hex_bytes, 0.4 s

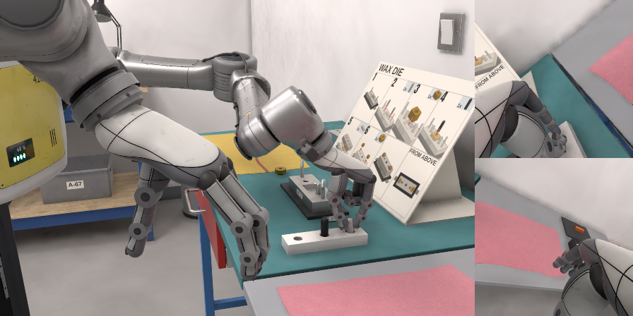R -51 226 422, 0 100 0, 96 0 -28, 104, tips 9 -10 133, 25 112 135, 7 113 135, -11 113 131. L 190 387 801, 0 100 0, -98 0 -19, 1, tips 16 -38 134, 18 -61 135, 7 -47 77, -11 -44 69. Base. Camera 1278, -1 31 95, 100 4 0

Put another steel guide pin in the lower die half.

800800800800800800000800800800800800800800800800800800800804805694800800800FFF8027F67F37FD80C7F98007FE7DF8007FF7DC800800800
